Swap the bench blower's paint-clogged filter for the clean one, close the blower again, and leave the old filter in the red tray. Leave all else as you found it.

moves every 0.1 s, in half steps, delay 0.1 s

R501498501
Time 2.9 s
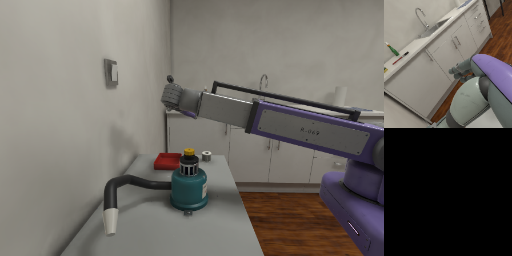C514 R488530459460540582591507541093t515490622i521603619m504605623r487605619l472601598e506516399

R501496501
R503488500e503488500
R503476500e500476500
R503462500e500464500
R501454501e500454500
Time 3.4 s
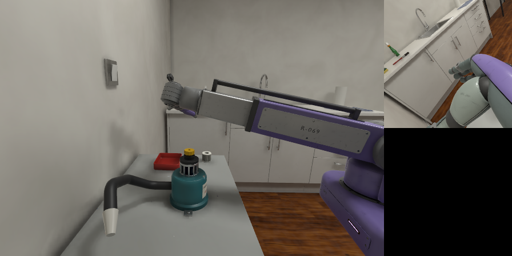C514 R488527459460540583591507541093t515490622i521603619m504605623r487605619l472601598e507513399

R501444501e500446500
R501440501e499444501
R503444500e500448500
R503454500e500456500
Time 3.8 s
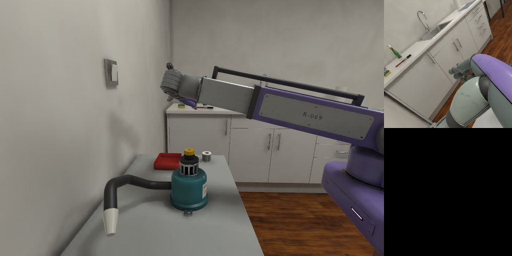C514 R488517459460540582591507541093t515490622i521603619m504605623r487605619l472601598e506504399

R501454501e500454500
R501450501e499452499
R501448501e499450499
R503450500e500452500
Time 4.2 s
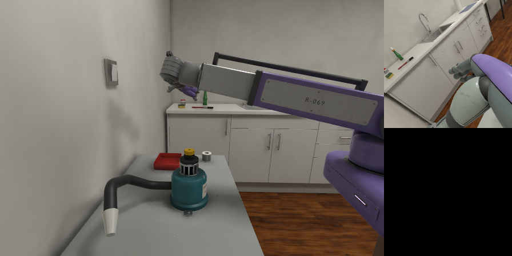C514 R488507459460540583591507541093t515490622i521603619m504605623r487605619l472601598e506492399

R503448500e500450500
R503448500e500450500
R501448501e499450499
R501452501e499454499
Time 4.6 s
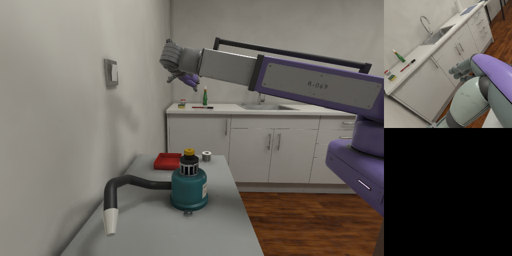C514 R488498459460540583591507541093t515490622i521603619m504605623r487605619l472601598e507484399

R501454501e499456499
R503454500e500456500
R503452500e500454500
R501452501e500452497
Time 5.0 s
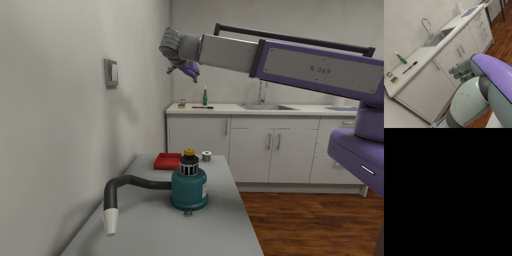C514 R488489459460540583591507541093t515490622i521603619m504605623r487605619l472601598e506475399

R501458501e500458500
R501470501e501468501
R503482500
hold
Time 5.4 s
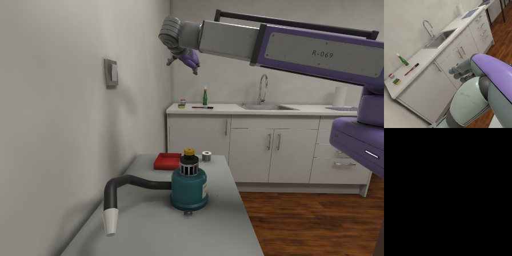C514 R488481459460540583591507541093t515490622i521603619m504605623r487605619l472601598e506466399

hold
hold
hold
B499500500
B490500500
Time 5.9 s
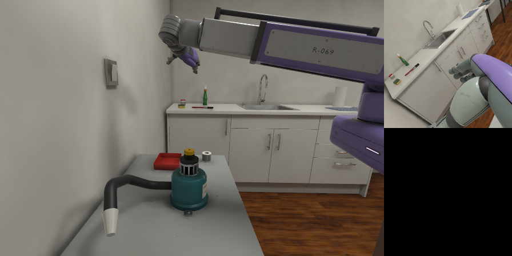C514 R488480459460540583591507541093t515490622i521603619m504605623r487605619l472601598e507466399

B475500500
B460500500
B452500500
B452500500
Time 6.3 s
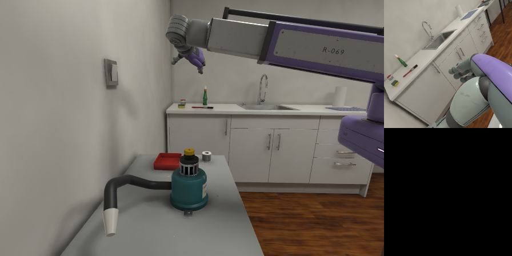C514 R496480457460540583591507540093t515490622i521603619m504605623r487605619l472601598e516466396

B461500500
B477500500
hold
hold
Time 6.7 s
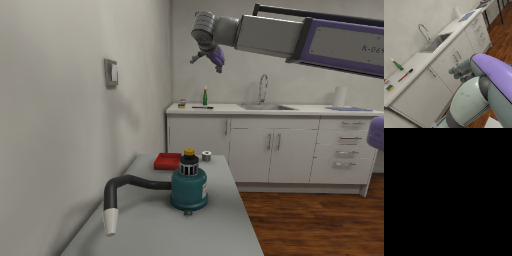C514 R513480453460540583591507541093t515490622i521603619m504605623r487605619l472602598e531466393

hold
hold
hold
hold
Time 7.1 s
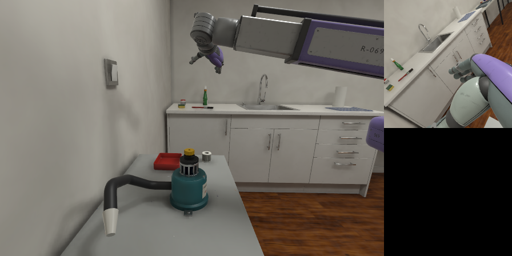C514 R512480454460540583591507541093t515490622i521603619m504605623r487605619l472602598e531466393

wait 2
Rr500499500
Ri501500500m501500500r500482503l500494503
Ri502500500m502500500r501452496l501474507
Rr502437476l507445495
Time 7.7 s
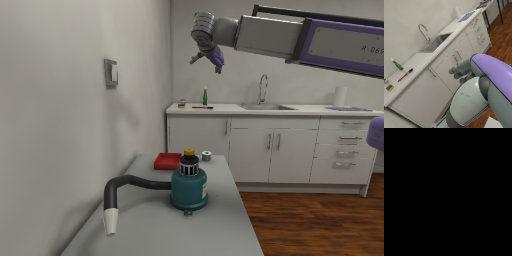C514 R512480453460540583591507541093t515490622i522603619m504605623r487596622l472598600e531466393

Ri502500500r503447462l509440475
Rr503470462l508458467
Rr501490482l504483476
Rr501498495l503496489
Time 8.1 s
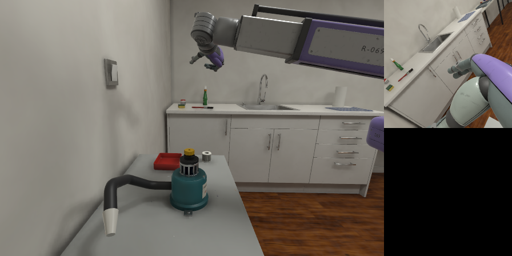C514 R512480453460540583591507541093t515490622i524603619m506605623r491533584l480535578e531466393

R503500500t500502500i500499500m500498500r500499495l502499495
R501502496506494500500t500505500i500496501m500495500l501499497
R501508487511488500500t500509500i500493502m500492500
R499514477521480498500t500510500i500491503m500490500
